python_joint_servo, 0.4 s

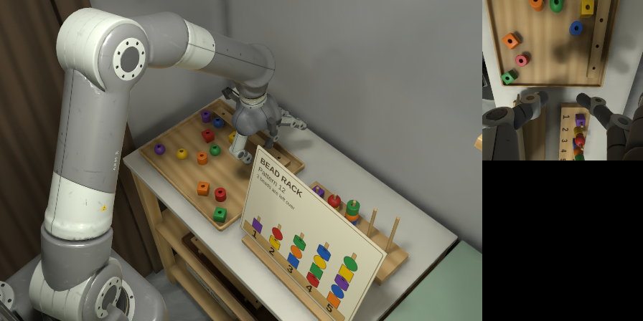R joints -19 28 -13 106 -6 51 -4, 598 75 157, 6 -1 -100, 99 -12 6, 45, tips 0 -35 176, 30 124 158, 0 33 178, -30 124 157. Torso joints 722. Base. Camera -20 -485 1116, 45 45 -77, 67 -74 -5
arm.servo_j([-0.329, 0.489, -0.225, 1.843, -0.108, 0.895, -0.069])
arm.gripper.move(0.045)
arm.move_thumb(0.000, -0.035, 0.176)
arm.move_index(0.030, 0.124, 0.158)
arm.move_middle(0.000, 0.033, 0.178)
arm.move_ring(-0.030, 0.124, 0.157)
torso.move(0.722)
base.move(0.000, 0.000, 0.000)

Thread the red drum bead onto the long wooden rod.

arm.servo_j([-0.447, 0.434, -0.205, 2.083, -0.056, 0.682, 0.112])
arm.gripper.move(0.046)
arm.move_thumb(0.000, -0.035, 0.175)
arm.move_index(0.030, 0.125, 0.157)
